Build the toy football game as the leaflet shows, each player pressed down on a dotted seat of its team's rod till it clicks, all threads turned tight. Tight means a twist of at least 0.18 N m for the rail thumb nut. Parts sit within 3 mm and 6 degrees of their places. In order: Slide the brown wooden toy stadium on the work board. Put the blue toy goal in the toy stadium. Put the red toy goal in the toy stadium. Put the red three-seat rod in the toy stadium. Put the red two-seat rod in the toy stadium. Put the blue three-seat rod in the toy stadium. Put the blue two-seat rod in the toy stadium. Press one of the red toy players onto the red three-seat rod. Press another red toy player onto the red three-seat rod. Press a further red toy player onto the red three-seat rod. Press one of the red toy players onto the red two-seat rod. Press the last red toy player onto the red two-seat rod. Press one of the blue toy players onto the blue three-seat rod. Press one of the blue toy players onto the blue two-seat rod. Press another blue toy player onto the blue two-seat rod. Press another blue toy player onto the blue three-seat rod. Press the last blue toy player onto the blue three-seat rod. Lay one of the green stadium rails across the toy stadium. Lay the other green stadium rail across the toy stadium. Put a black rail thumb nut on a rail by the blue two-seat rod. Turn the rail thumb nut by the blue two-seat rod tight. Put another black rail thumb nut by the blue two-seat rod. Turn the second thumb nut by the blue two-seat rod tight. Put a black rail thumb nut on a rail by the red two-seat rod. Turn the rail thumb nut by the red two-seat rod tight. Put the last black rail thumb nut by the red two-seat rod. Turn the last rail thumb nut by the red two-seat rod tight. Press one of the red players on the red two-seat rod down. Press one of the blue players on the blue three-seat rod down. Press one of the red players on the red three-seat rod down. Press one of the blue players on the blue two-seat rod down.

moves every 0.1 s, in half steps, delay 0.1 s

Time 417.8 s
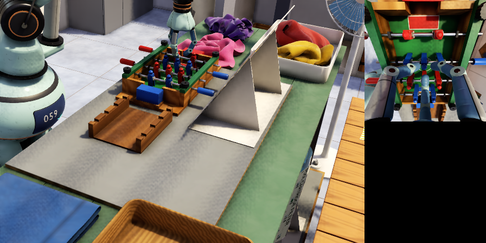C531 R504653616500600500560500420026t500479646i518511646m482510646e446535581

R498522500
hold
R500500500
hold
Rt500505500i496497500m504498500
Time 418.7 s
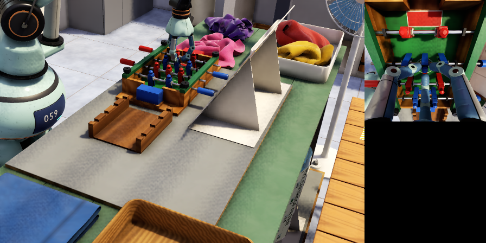C531 R504656616499600500560500420018t500483646i515509646m485509645e448536582

Rt500503501i498499501m502499501
Rt500504500i497498500m503498500
Rt500502499i498499499m502498499
Rt500504498i495497497m506496497
Rt500503498i497498498m505497497
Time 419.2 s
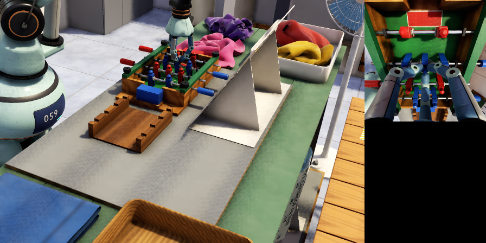C531 R504656616499600500560500420011t500486647i511507646m488507647e448536582

Rt500504498i496498498m505497497
Ri495497498m506496497
Rt500505498i494497497
R500500502m506496497
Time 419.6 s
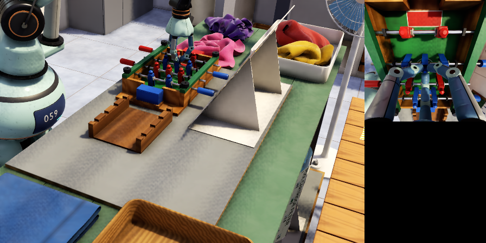C531 R504656616499600500560500420010t500487646i511506646m489507646e448536582

R500500504
R500500506
R502500506
hold
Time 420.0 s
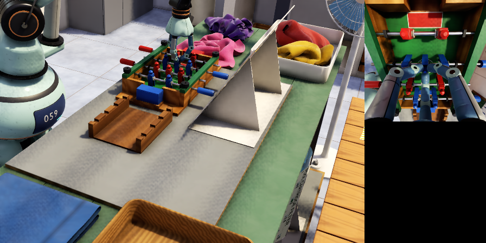C531 R504656617499600500559500420010t500487646i511507646m489507646e448536582

hold
hold
Rt500502499i498498499m503498499
Rt500501500i500500501m501500500
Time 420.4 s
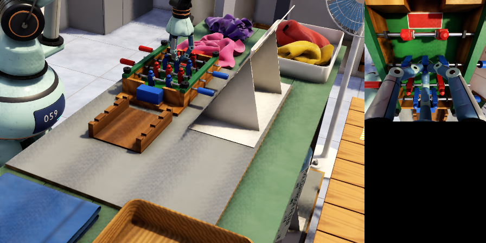C531 R504656617499600500560500420010t500487646i511507646m489507646e448536583

Rt500498500i502501500m498501500
Rt500496500i503502500m497502500
R500502500
Rm498501500
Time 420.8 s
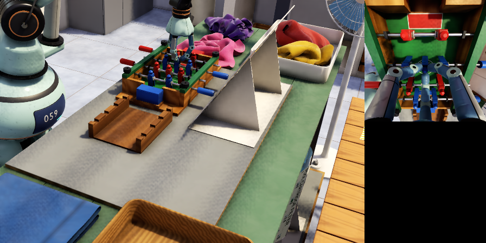C531 R504656617499600500560500420015t500484646i513508646m487508646e448536583

Rt500499500i502501500
Rt500499500m498500500
hold
hold
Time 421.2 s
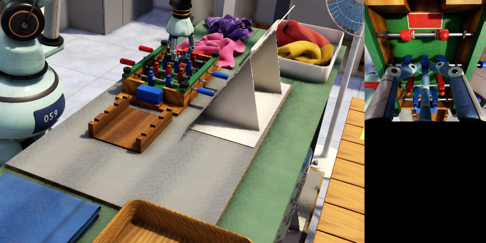C531 R504656617499600500560500420019t500482647i515509646m485509646e448536583

hold
R502500502
R502500504
R502500504
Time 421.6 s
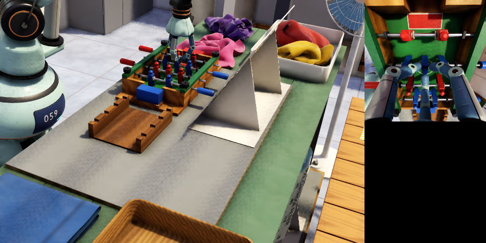C531 R504656617499600500560500420020t500482647i515509646m484509646e448536583

R502500504i501500500
R500500502
hold
hold
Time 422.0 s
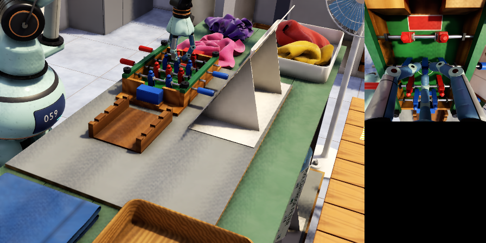C531 R504656618499600500560500420021t500482647i516509646m484509646e448537583

hold
R498500496t500497500i502501500m498502500
R498496494
R497472492
R493452483
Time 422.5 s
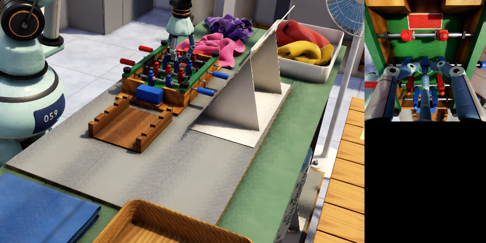C531 R504655617499600500560500420025t500479647i517510646m483510646e448536583

R477460450
R463482421
R467508423
R476528446
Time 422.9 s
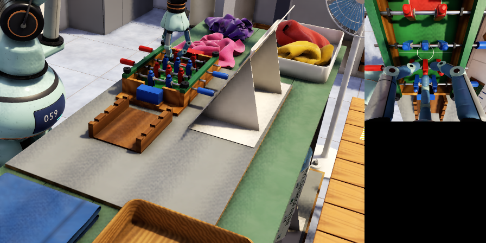C531 R499648605500600501560501420026t500479647i518510646m482511646e441529576

R488536473
R497534492
R500522500
hold
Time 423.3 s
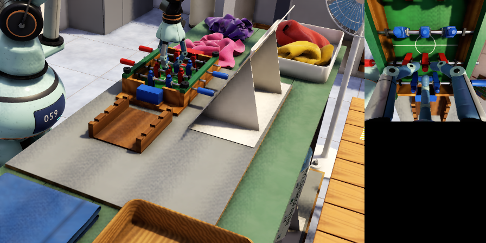C531 R496655600499600500560501420026t500479647i518510646m482511646e442530573

R500500500
hold
Rt500506500i496498500m504497500
Rt500502500i499499500m501499500
Rt500505498i494497498m506496498
